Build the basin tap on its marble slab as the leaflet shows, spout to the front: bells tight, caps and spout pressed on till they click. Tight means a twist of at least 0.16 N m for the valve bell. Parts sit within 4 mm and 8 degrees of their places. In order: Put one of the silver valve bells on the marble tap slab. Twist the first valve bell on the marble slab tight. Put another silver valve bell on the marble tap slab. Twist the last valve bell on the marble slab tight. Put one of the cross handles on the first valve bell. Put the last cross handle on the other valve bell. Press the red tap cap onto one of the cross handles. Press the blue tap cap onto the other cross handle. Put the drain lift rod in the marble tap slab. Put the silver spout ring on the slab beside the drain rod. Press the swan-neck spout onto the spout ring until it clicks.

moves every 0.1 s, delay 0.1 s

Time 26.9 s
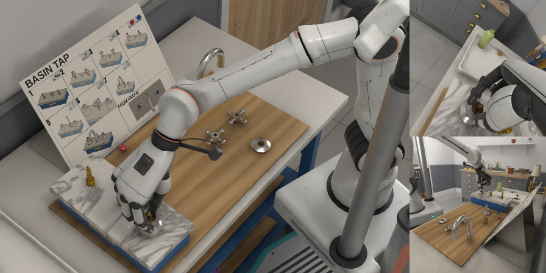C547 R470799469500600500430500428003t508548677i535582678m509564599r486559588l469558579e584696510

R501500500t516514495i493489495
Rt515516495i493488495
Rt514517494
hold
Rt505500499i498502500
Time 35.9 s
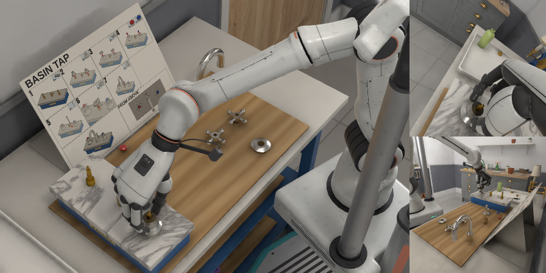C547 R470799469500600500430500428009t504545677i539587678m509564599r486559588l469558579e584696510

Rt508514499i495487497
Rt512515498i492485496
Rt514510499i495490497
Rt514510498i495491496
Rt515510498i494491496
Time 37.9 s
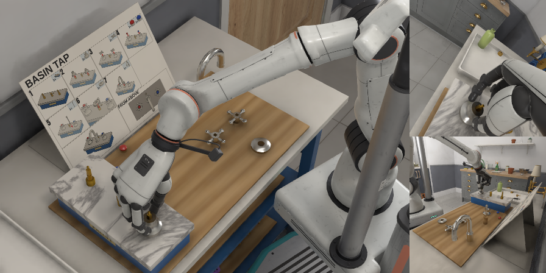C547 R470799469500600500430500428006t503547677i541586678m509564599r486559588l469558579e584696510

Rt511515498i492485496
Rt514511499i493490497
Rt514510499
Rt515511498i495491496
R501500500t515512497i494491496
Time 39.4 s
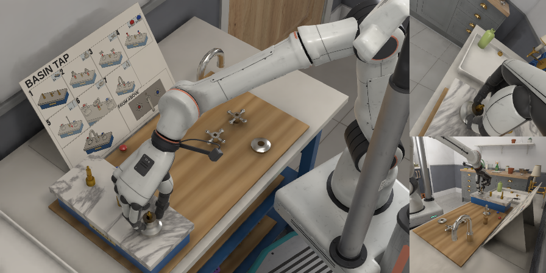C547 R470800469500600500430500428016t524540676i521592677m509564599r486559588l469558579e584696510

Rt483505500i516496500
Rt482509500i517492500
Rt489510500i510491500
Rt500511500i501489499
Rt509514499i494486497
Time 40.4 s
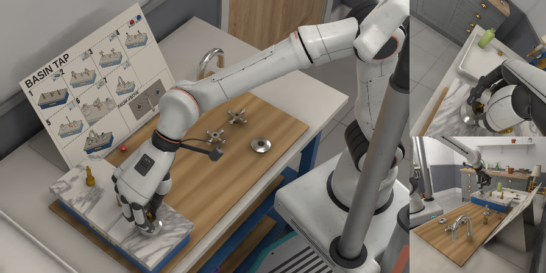C547 R471799469500600500430500428003t507548677i536581678m509564599r486559588l469558579e584696510

Rt516513495i493490495
Rt516515495i493489495
Rt514517495i493487495
Rt513518495
Ri498485496
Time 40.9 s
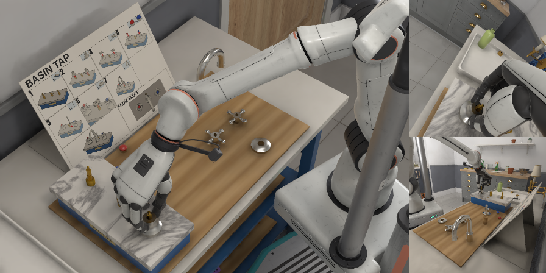C547 R470800469500600500430500428010t519544677i525587678m509564599r486559588l469558579e584696510

Rt504499499i498503500
Rt502496499i499505500
Rt500496499
Rt493498500i506502500
Rt484502500i513498500
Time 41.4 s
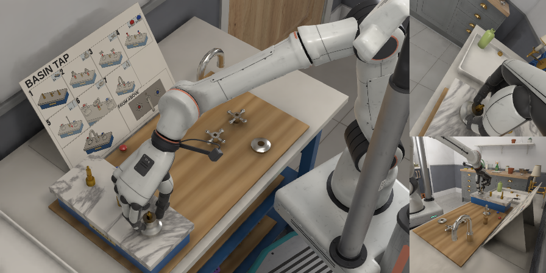C547 R470800469500600500430500428016t523540676i522592678m509564599r486559588l469558579e584696510

Rt480508500i517493500
Rt485510500i513491500
Rt496511500i504490499
Rt507513499i496488497
Rt513515498i493485496
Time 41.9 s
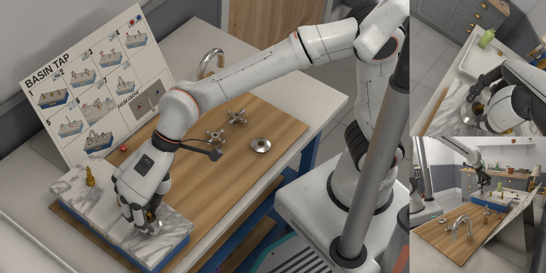C547 R470800469500600500430500428001t502550677i540581677m509564599r486559588l469558579e584696510

Rt514511499i494490497
Rt514510499
Rt515510498i494491496
Rt515512496i493491495
R501500500t515513496i492491495
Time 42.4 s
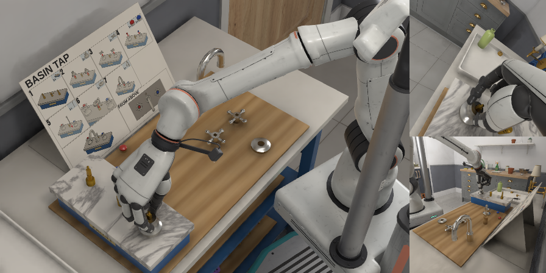C547 R470799469500600500430500428004t508547677i536581678m509564599r486559588l469558579e584696510

Rt516514495i492489495
Rt515516495i493488495
Rt514517494i495486495
hold
Rt504501499i498502500
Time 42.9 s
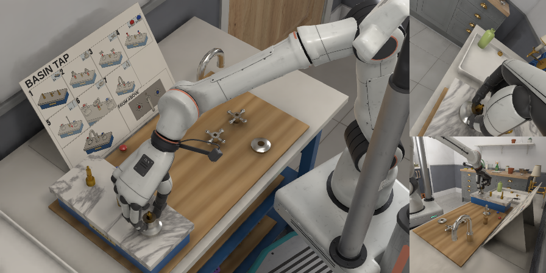C547 R470800469500600500430500428011t521543677i523587678m509564599r486559588l469558579e584696510

Rt502498499i499505500
Rt502497500i499505500
Rt497497500i503503500
Rt488500500i510500500
Rt481505500i516495500
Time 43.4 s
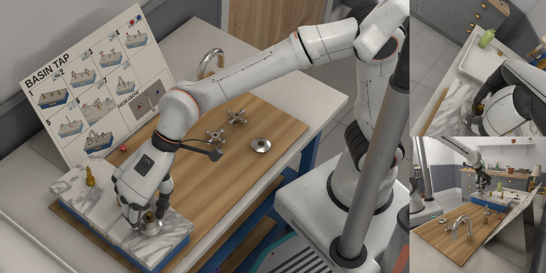C547 R470800469500600500430500428017t521540676i524592678m509564599r486559588l469558579e584696510

Rt482509500i516492500
Rt491510500i508491500
Rt503512499i499489498
Rt511515498i493485496
Rt512516498i493486496
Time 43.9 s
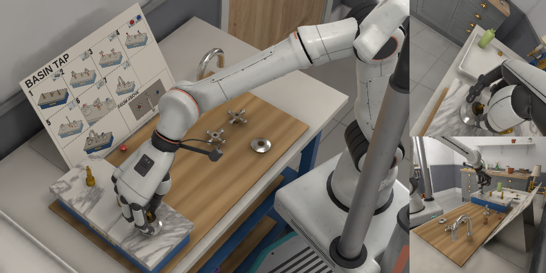C547 R470800469500600500430500428000t503550677i539580677m509564599r486559588l469558579e584696510

Rt514510499i495490497
hold
Rt514510498i494491496
R501500500t514512497
Rt514512497i494490495
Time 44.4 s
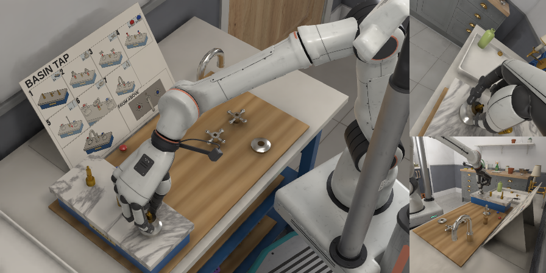C547 R470800469500600500430500428003t507548677i536582678m509564599r486559588l469558579e584696510

Rt514513496i495490495
Rt513514496i494489495
Rt512515496
Rt511516496i496488495
Rt500500499i501503500
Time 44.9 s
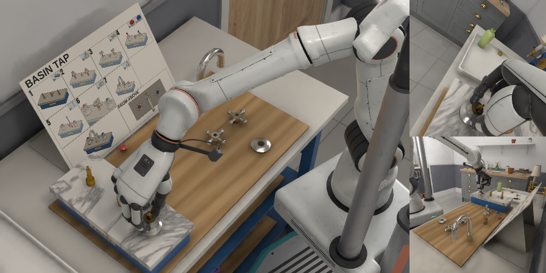C547 R470800469500600500430500428009t514544677i530586678m509564599r486559588l469558579e584696510

Rt498497499i503505500
Rt497498499i504504500
Rt494501500i505501500
Rt491505500i507497500
Rt490507500i508494500
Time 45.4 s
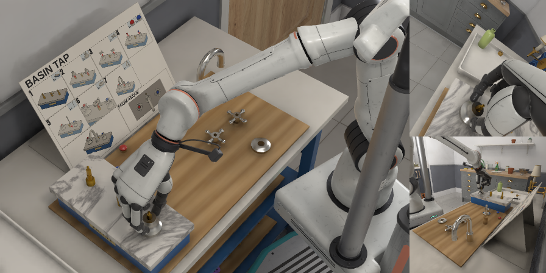C547 R470800469500600500430500428013t509542676i535590678m509564599r486559588l469558579e584696510

Rt495507500i506493500
Rt502509500i500491499
Rt509513499i494487497
Rt513516498i492485496
Rt514511499i494491497
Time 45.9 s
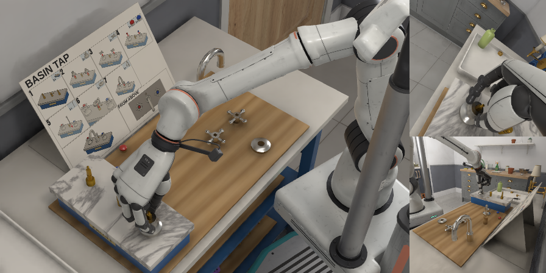C547 R470800469500600500430500428000t504550677i539579677m509564599r486559588l469558579e584696510

hold
hold
Ri496491496
Rt512512498
hold
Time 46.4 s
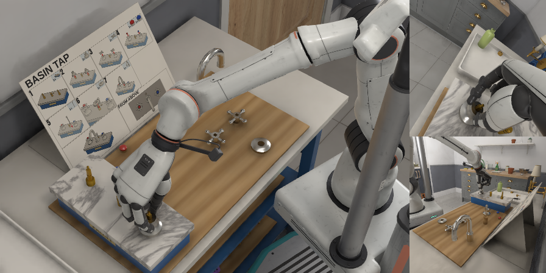C547 R470800469500600500430500428002t506548678i537581678m509564599r486559588l469558579e584696510

hold
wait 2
Rt507515497i496489496
Rt502507498i500497498
Rt496500499i503503500
Rt497499499i503505500
